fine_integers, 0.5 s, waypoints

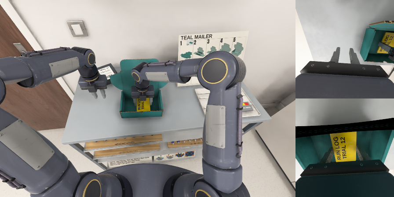R 483 25 893, 0 0 -100, 6 -100 0, 73. L 465 239 979, 0 0 -100, 5 -100 0, 30. Base. Head 0 52. Camera 48 1 1493, 61 0 -79, 0 -100 0
48287,2534,89321,31390,899,-31,7310,46534,23865,97866,31397,745,2,3004,0,0,0,-12,9078

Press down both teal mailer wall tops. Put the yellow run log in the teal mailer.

48247,2497,87536,31382,909,82,8611,46513,23860,97880,31400,746,-12,3004,-13,-1,0,-33,9077
